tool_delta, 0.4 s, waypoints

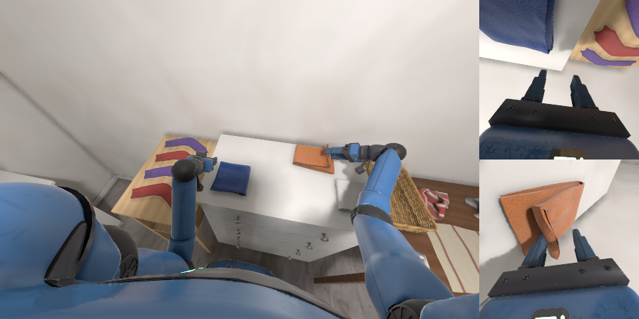R 447 599 510, -64 60 49, -70 -71 -4, 52. L -137 560 444, 15 67 73, -98 0 19, 48. Base. Head 11 52. Camera 1059, 0 78 62, 100 0 0

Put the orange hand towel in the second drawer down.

R486503440524494487500 L500500500 B500500500
